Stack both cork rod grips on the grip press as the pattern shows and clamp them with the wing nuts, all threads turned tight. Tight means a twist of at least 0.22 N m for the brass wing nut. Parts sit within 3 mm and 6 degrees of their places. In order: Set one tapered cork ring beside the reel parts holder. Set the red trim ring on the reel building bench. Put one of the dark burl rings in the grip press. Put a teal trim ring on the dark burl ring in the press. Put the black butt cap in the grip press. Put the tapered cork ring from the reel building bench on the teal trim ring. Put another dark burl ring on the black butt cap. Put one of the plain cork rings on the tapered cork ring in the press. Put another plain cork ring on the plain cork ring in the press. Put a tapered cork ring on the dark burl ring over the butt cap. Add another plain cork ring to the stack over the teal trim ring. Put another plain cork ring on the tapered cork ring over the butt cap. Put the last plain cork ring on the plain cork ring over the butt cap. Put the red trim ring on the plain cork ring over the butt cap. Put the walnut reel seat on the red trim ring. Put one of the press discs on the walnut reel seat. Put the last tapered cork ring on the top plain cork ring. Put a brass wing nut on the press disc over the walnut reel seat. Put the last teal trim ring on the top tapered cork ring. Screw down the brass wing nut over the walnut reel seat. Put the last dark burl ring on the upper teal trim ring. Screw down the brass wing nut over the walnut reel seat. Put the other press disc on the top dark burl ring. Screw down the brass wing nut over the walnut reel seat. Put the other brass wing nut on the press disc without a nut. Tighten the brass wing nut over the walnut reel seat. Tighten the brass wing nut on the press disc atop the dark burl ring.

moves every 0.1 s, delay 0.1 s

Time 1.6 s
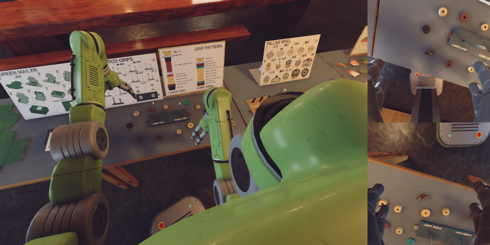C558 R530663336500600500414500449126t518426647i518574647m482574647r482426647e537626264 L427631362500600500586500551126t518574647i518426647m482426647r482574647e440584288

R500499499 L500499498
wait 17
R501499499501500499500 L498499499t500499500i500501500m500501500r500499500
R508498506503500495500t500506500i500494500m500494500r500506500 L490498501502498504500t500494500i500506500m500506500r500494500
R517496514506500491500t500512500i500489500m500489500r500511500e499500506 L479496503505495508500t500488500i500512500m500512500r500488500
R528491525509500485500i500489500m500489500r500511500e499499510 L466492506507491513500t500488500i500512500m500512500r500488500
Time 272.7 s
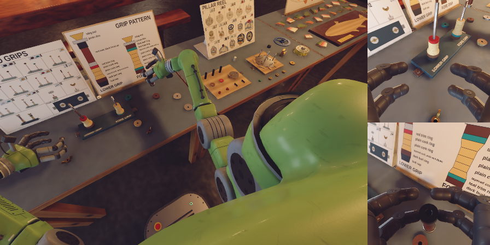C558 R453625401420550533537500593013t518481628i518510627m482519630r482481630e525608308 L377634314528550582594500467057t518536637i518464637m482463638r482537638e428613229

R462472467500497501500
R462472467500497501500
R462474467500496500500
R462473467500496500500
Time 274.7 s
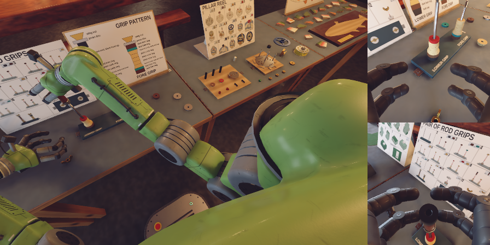C558 R385594344416550521524500597013t518481628i518510627m482519630r482481630e497594293 L377634314528550582594500467057t518536637i518464637m482463638r482537638e428613229

hold
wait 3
R502501500
R503503500
R503505500
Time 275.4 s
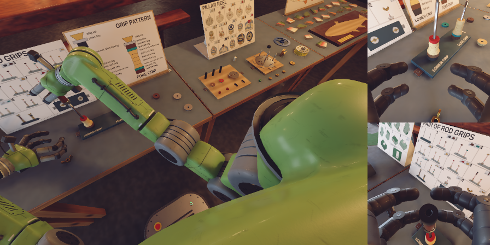C558 R386594344416550521524500597013t518481628i518510627m482519630r482481630e498595293 L377634314528550582594500467057t518536637i518464637m482463638r482537638e428613229

R503504500
R502505500
R502505500
R501507500
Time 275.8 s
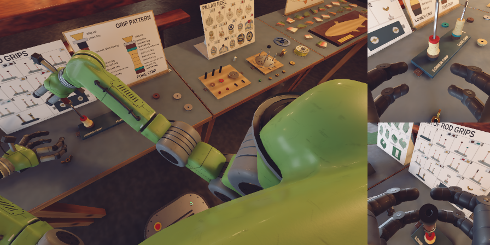C558 R386596344416550521524500597013t518481628i518510627m482519630r482481630e498596292 L377634314528550582594500467057t518536637i518464637m482463638r482537638e428613229

R501509500
R502516499
R502523499
R502529500
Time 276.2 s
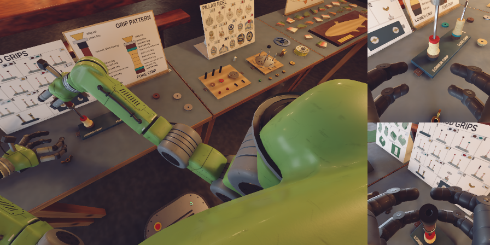C558 R386602344416550521524500597013t518481628i518510627m482519630r482481630e499598292 L377634314528550582594500467057t518536637i518464637m482463638r482537638e428613229

R501533500
R501532500
R502528499
R502520500
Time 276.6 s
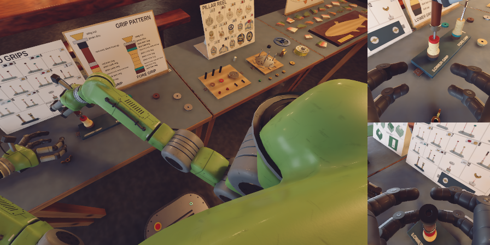C558 R386615344416550521524500597013t518481628i518510627m482518630r482481630e501603291 L377634315528550582594500467057t518536637i518464637m482463638r482537638e428613229

R501513500
R501506500
hold
hold
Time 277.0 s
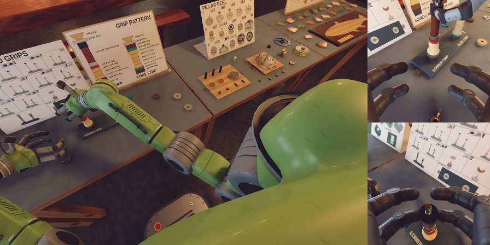C558 R386620344416550521524500597013t518481628i518510627m482518630r482481630e502606290 L377634315528550582594500467057t518536637i518464637m482463638r482537638e428613229

hold
hold
hold
R502499500
hold
R502499500
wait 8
R502500500
Rt500498501i500503501m500495498r500506498
Rt500492503i500513504m500504501r500496501
R503498500t500487505i500521506m500513503r500488503 L503499500
R508497499t500488504i500521505m500515503r500486503 L509500503
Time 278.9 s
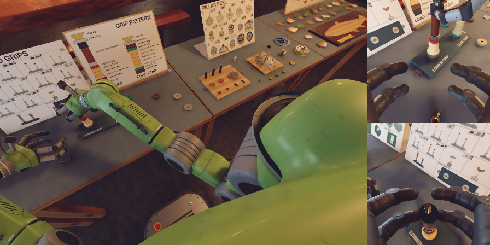C558 R386620344416549521524500597018t518478629i518513628m482519630r482480631e502606290 L377634315528550582594500467057t518536637i518464637m482463638r482537638e428613229

R514495499m500513502r500487502 L516501507500501500500
R524493500r500493501 L527502512500502500500
R533491503m500503500r500498500 L536503516500503500500
R543490509500499500500m500501500 L544505519500504500500
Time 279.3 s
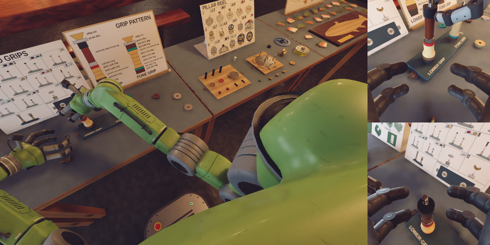C558 R392619344416550521524500597050t518467633i518533633m482533633r482466633e506607289 L383635317529550581594500466057t518536637i518464637m482463638r482537638e432613228

R550489515500498500500 L548504522501506500500
R553489520 L551505523501507500500
R552490523500498500500 L551505523500507500500
R551490525 L552505522500508500500
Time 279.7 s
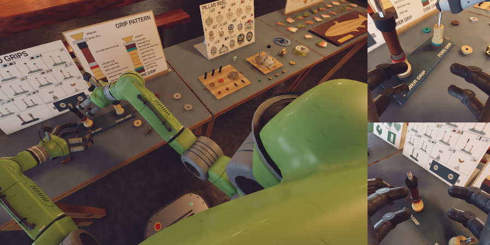C558 R410615350415549520523499597051t518467633i518534633m482534633r482466633e516608287 L401637326535550579591500459057t518536637i518464637m482463638r482537638e438616228

R550491526500498500500 L551504522500509500500
R550491526500498499500 L551504522500509500500
R550491527500498499500 L551503522501509500500
R550491528500498500500 L551504522501509499500
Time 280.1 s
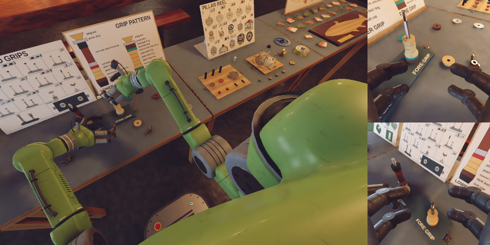C558 R430611360415549518521499598051t518467633i518534633m482534633r482466633e523607288 L422639336544551574586500449057t518536637i518464637m482463638r482537638e443617229

R550491528500498500500 L550504522500510499500
R550491528500498500500 L550504522500510500500
R549491527 L550504522501510500500
R549491527500498499500 L551505522500510500500
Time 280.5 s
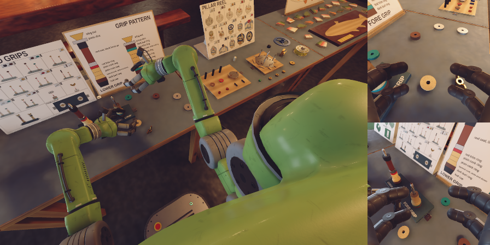C558 R450608371414549516518500598051t518467633i518534633m482534633r482466633e528605294 L443641345554550568578500438057t518536637i518464637m482463638r482537638e444617233

R549491525 L551505522500510500500
R543492522 L550505522500509500500
R535493517 L549506522501509500500
R524494511500500500500 L549506523501509500500
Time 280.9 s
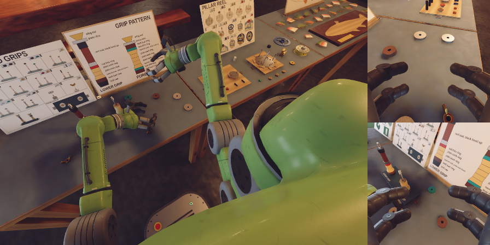C558 R469604382414549514516500599051t518467633i518534633m482534633r482466633e533600301 L464644354562551560569500428057t518536637i518464637m482463638r482537638e445617242

R515496506 L549507523500508500500
R507498502 L548508523500507499500
L549509524501507499500
R500499498 L548510524501507500500
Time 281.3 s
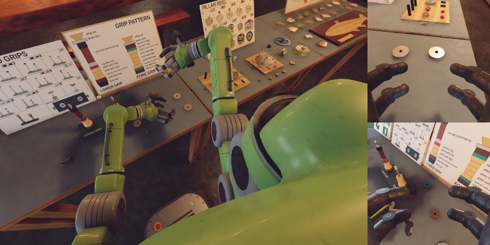C558 R477603385414549514516500599051t518467633i518534633m482534633r482466633e535598304 L485647363569550552560500420057t518536637i518464637m482463638r482537638e449616254

L546510524500506500500
L539509522500504500500
L531508518501502500500
L521506512501501500500
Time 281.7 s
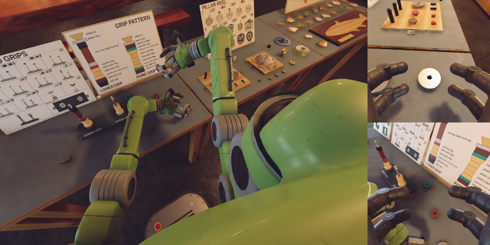C558 R477603385414549514516500599051t518467633i518534633m482534633r482466633e535598304 L504652373574550545553499415057t518536637i518464637m482463638r482537638e455612267

L513504507
L506501503
hold
hold
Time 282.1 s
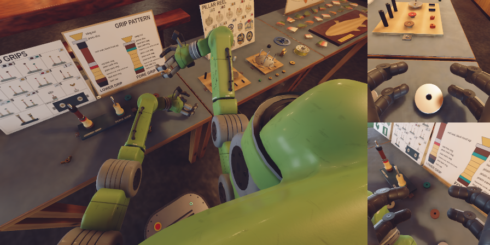C558 R477603385414549514516500599051t518467633i518534633m482534633r482466633e535598304 L511654377574550545552500414057t518536637i518464637m482463638r482537638e457610273

hold
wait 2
R498499498 L497499498
hold
hold
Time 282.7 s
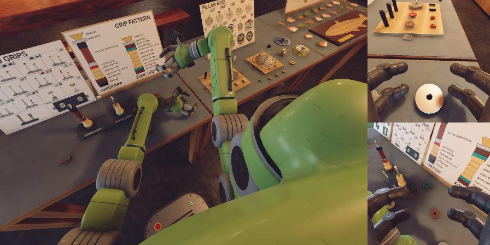C558 R477603385414549514516500599051t518467633i518534633m482534633r482466633e535598304 L510654377574550545552500414057t518536637i518464637m482463638r482537638e457610272

hold
hold
L500506497t500496496i500505494m500506493r500494493
L499512496t500489494i500511494m500511493r500489493
L499511496t500489495i500511495m500512494r500488494
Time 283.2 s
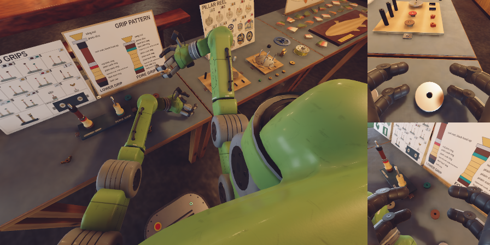C558 R476603385414549514516500599051t518467633i518534633m482534633r482466633e535599304 L510656376574550545552500414052t518534635i518466634m482466635r482534634e457610272

Li500510498m500510498r500490498
Lt500497499m500501499r500499499
Li500506499
R500500499 Lt500497499m500500499r500500499
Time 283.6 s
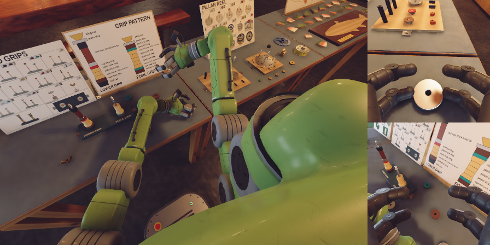C558 R476603385414549514516500599051t518467633i518534633m482534633r482466633e535599304 L510657377574550545552500414031t518525631i518477631m482472631r482528631e457611272

Lt500496499i500501499m500502499r500498499
Lt500495499i500503499m500506499r500494499
Lt500494498i500506497m500509497r500491497
Lt500495498i500507497m500510497r500490497
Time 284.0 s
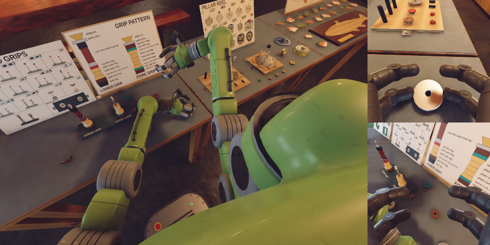C558 R477603385414549514516500599051t518467633i518534633m482534633r482466633e535599304 L510657376574550545552500414022t518519629i518482629m482472630r482528630e457611272

hold
L497500497i500502499
L494497494
L486494490500499500500
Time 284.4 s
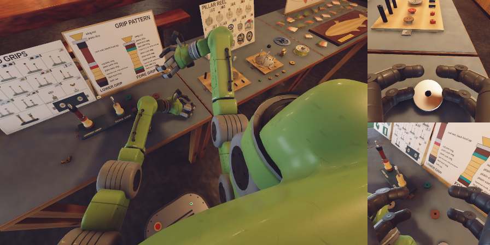C558 R477603385414549514516500599051t518467633i518534633m482534633r482466633e535599304 L510657376574550545552500414014t518516628i518486627m482472630r482527630e457611272

L478490487500498500500
L468486483500496500500
L461482480500495500500
L455478478500494500500
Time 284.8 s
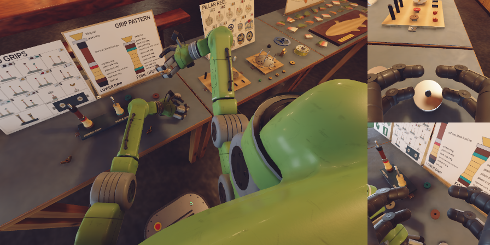C558 R477603385414549514516500599051t518467633i518534633m482534633r482466633e535599304 L499653370572550548555500417014t518516628i518486627m482473630r482527630e454614265

L453476479500493500500
L451475481500492500500
L451474482500491499500
L451472484500491499500
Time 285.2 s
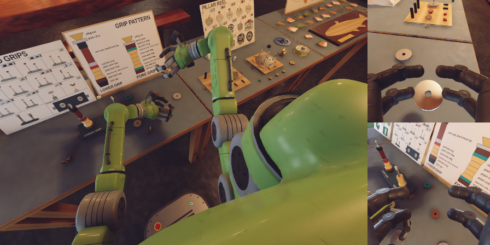C558 R477603385414549514516500599051t518467633i518534633m482534633r482466633e535599304 L480643363566550556564501423014t518516628i518486627m482473630r482527630e449615253

L451472486500490500500
L451472487500490500500
L451472488500489500500
L451472490500489500500
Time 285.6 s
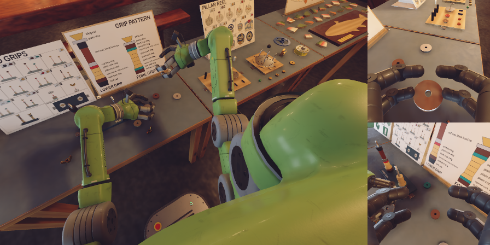C558 R477603385414549514516500599051t518467633i518534633m482534633r482466633e535599304 L460632358558550565574500433014t518516628i518486627m482473630r482527630e445614244

L450471491500489500500
L449472491500489500500
L449473491500489500500
Re500499501 L449475491499489500500e487497503
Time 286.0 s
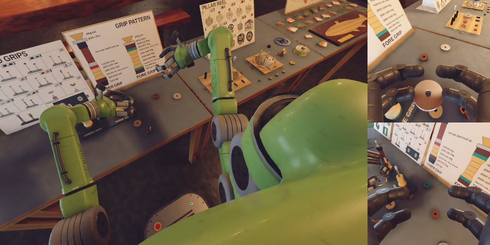C558 R477603385414549514516500599051t518467633i518534633m482534633r482466633e535599304 L440621354547550573584500445014t518516628i518486627m482473630r482527630e442611241

L448476492500490500500
L448478492500491500500
L447480492500491501500
L446484490500492501500
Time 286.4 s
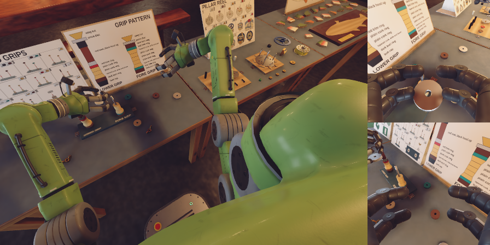C558 R477602385414549514516500599051t518467633i518534633m482534633r482466633e535597304 L418611352537550578590500457014t518516628i518486627m482473630r482527630e436608242

L447488490500493500500
L453493490500494500500
L461497491500495500500
L473499492
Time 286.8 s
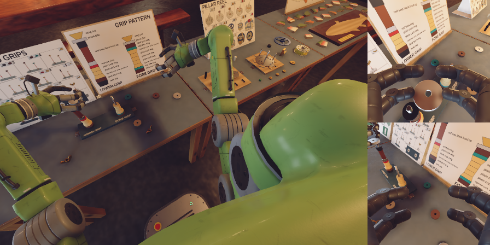C558 R477602385414549514516500599051t518467633i518534633m482534633r482466633e535597304 L398607348530550581594500465014t518516628i518486627m482473630r482527630e428604244

L483499494500498501500
L493500497
hold
hold
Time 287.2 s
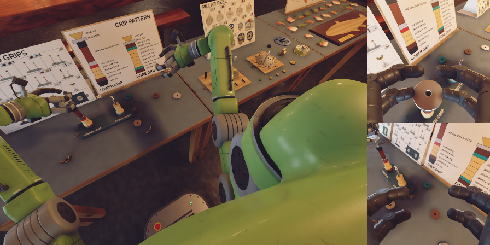C558 R477602385414550514516500599051t518467633i518534633m482534633r482466633e535597304 L391607346528550582595500467014t518516628i518486627m482473630r482527630e425603244

L500499499
L500499499
R498502496 L500500500
R494508492 L502502501
R487516486 L502504501
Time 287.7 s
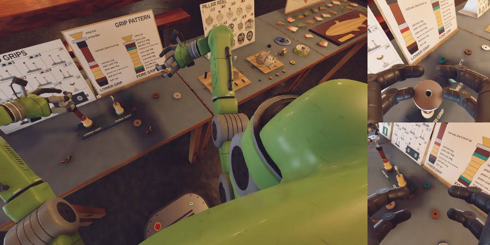C558 R477602385414550514516500599051t518467633i518534633m482534633r482466633e535598303 L391608347528550582595500468014t518516628i518486627m482473630r482527630e425603244

R481523481 L501504500
R476528475 L500504499
R472533470500499500500 L500505499
R469537467 L500506499
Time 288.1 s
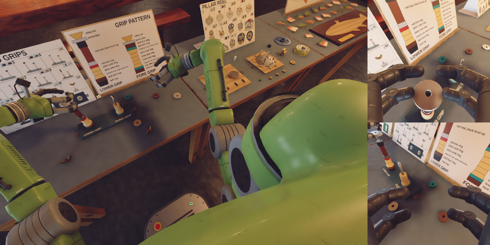C558 R469611378414550514516500599051t518467633i518534633m482534633r482466633e533603296 L391609347528550582595500468014t518516628i518486627m482473630r482527630e425604244

R468538467 L500508499
R469538468 L501509499
R470538468 L501510499
R470538468 L501507499
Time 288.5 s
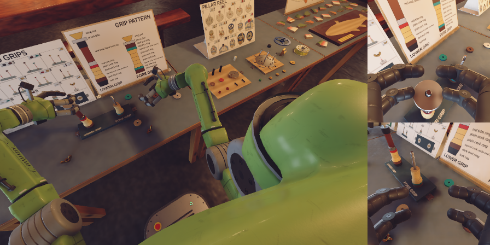C558 R456627365414550514516500599051t518467633i518534633m482534633r482466633e532611284 L391613347528550582595500468014t518516628i518486627m482473630r482527630e426605244

R470539469
R474538473 L500500499
R480535478
R487528485
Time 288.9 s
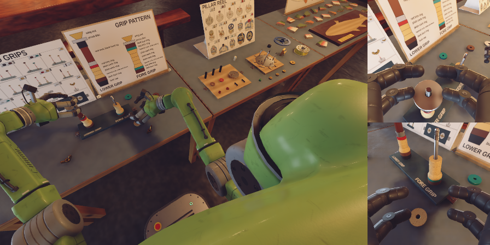C558 R444643353414550514515500599051t518467633i518534633m482534633r482466633e533617276 L391615347528550582595500468014t518516628i518486627m482473630r482527630e426606243

R493520492
R498511497
R500505498
hold
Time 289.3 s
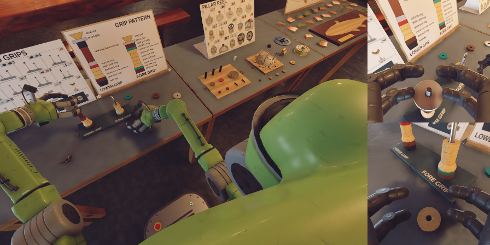C558 R440652349414550514515500599051t518467633i518534633m482534633r482466633e533620274 L391615347528550582595500468014t518516628i518486627m482473630r482527630e426606243

hold
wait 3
R501499501 L502499500
hold
hold
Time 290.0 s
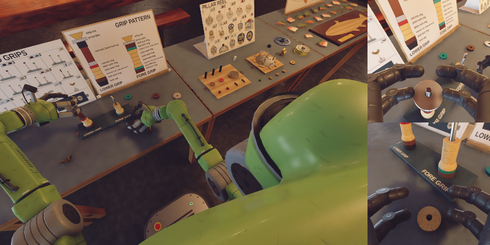C558 R440652350414550514515500599051t518467633i518534633m482534633r482466633e533620274 L392615348528550582595500468014t518516628i518486627m482473630r482527630e426606243

hold
R502501499t500501500i500499500m500498500r500502500 L501500499t500502501i500498501m500508498r500493498
R502503498t500504499i500495499m500494499r500505499 L501501499t500508504i500491504m500502501r500499501
R502503498t500501499i500499500m500498500r500501500 L501500499t500515505i500482507m500495504r500506504
R501502499t500502499i500496499m500496499r500504499 L501498498t500517506i500480507m500492504r500508505
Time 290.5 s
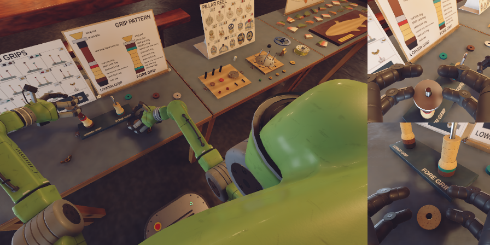C558 R441653349414550513515500599047t518469633i518532633m482531633r482469633e533620274 L392615347528550582595500468022t518520630i518482629m482472631r482528631e426606243

Rt500503499i500494498m500494498r500506498 L499497494499501500500m500492504r500509505
Rt500505498i500492497m500492497r500508497 L497497487497502501500m500495502r500505502
Rt500505497i500492495m500492495r500508495 L494500478492503503500
R500500499t500497499i500505499m500505499r500495499 L492505470488505505500
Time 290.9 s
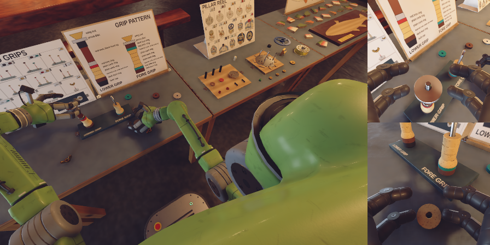C558 R441654349414550513515500599037t518472631i518525631m482525630r482475631e533620274 L391615344529553580594500466054t518535635i518465635m482464636r482536636e426605243

Ri500507501m500507501 L490512464482508508500r500499500
Rm500508502 L489521460476510510500
L489528460471511513500
R501499500 L490533462470512516500
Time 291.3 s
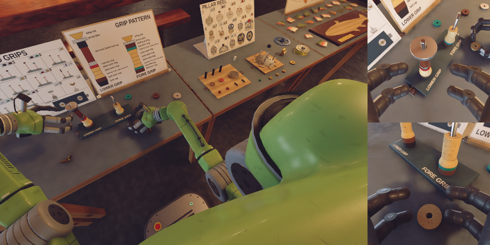C558 R441654349414550514515500599046t518469630i518531631m482530630r482469630e533620274 L386622329529575560590501456055t518535635i518464635m482464636r482535636e423600242

L491535465471512517500
L492536466473512517500
L491538466476511516500
L490539467480509515500
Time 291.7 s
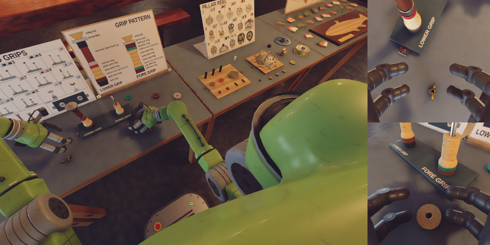C558 R441654349414550514515500599046t518468630i518531631m482531630r482469630e533620274 L382637314516596523581501441055t518535635i518464635m482464636r482535636e423597246

L490536472484507512500
L492530479489505509500
L495522488493504506500
L499515494496502504500
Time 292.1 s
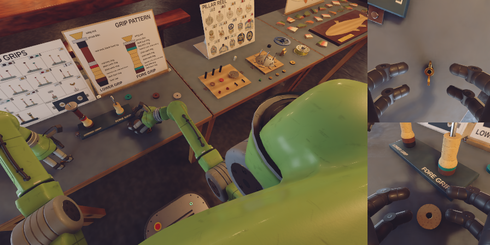C558 R441654349414550514515500599046t518468630i518531631m482531630r482469630e533620274 L378651303503600503575500434055t518535635i518464635m482464636r482535636e426604245

L500507497
L501502498499500501500
hold
hold
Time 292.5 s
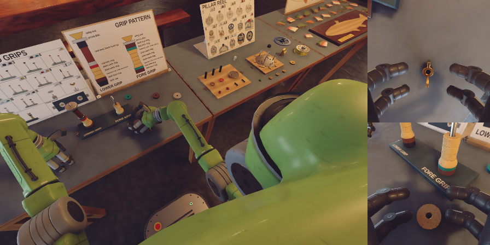C558 R441654349414550514515500599046t518468630i518531631m482531630r482469630e533620274 L377654302500600500574500433055t518535635i518464635m482464636r482535636e427606245

R500503499t500502500i500497500m500497500r500502500 L500509501500503500500t500498497i500503496m500503496r500498496
R500506499t500507500i500492500m500492500r500508500 L500517501500505500500t500495495i500505495m500505495r500496495
R501505499t500511500i500488500m500488500r500512500 L501515500t500496496i500505496m500505496r500496496
R501502500t500511500i500489500m500489500r500511500 L501506500i500505498m500505498r500496498
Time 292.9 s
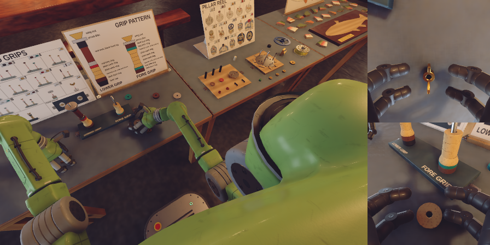C558 R441655349414550514516500599038t518472630i518527631m482527630r482473630e533620274 L377658302500600500572500430048t518532632i518468631m482468632r482532632e427608245

R501500499t500501500i500498499m500499499r500501499 Li500505499m500504499r500496499e500510500
Rt500499499i500499497m500497497r500503497 L501500499t500499500i500505500m500505500r500495500
Rt500499498i500498497m500494496r500506496 Lt500498500i500505500m500505500r500495500
Lt500497500i500505500m500505500r500495500
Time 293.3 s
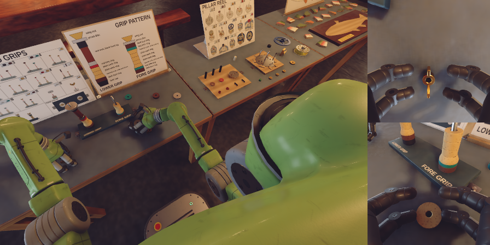C558 R441656349414550514515500599027t518477630i518520629m482524630r482476630e533621274 L377659302500600500571500430041t518531631i518473630m482473631r482528631e427610245

Rt500504499i500495499m500491498r500509498 Lt500494500i500505500m500505500r500495500
Rm500491498 Li500505500m500505500r500495500
R501497500 Lt500496500i500505500m500505500r500495500
R500493500r500508497 Lt500497500i500505500m500505500r500495500
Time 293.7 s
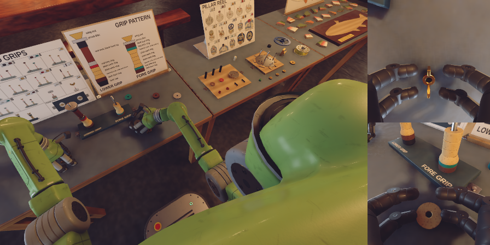C558 R441656349414550514515500599019t518481628i518516627m482523630r482476630e533621274 L377659302500600500571500430030t518525631i518479630m482478631r482522631e427610245

R499484500m500492497 Lt500496500i500505500m500505500r500495500
R498474500 Lt500496500i500505500m500505500r500495500
R495463503 Lt500495500i500505500m500505500r500495500
R490456505 Lt500495500i500505500m500505500r500495500
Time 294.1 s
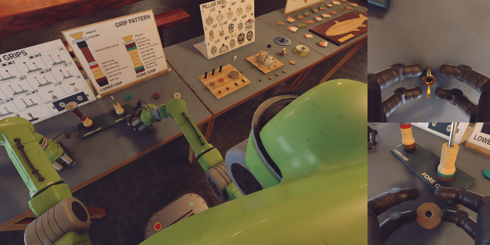C558 R440648350414550514516500599017t518482628i518515627m482523630r482476630e533619274 L377659302500600500571500430020t518521631i518485630m482484631r482516631e427610245

R484451509 Lt500495500i500505500m500505500r500495500
R479451512 Lt500496500i500505500m500505500r500495500
R474454516 Lt500496500i500505500m500505500r500495500
R470459518 Lt500495500i500505500m500505500r500495500
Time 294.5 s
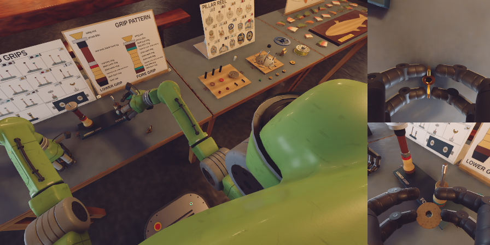C558 R433629354414550514515500599017t518482628i518515627m482523630r482476630e529613281 L377659302500600500571500430009t518515631i518490630m482490631r482511631e427610245

R470470518 Lt500495500i500505500m500505500r500495500
R473481516 Lt500495499m500500499r500500499
R480491512 L501497500t500500499i500501499m500502498r500498498
R487498508 L501493500500498500500t500498498i500504497m500505496r500494496
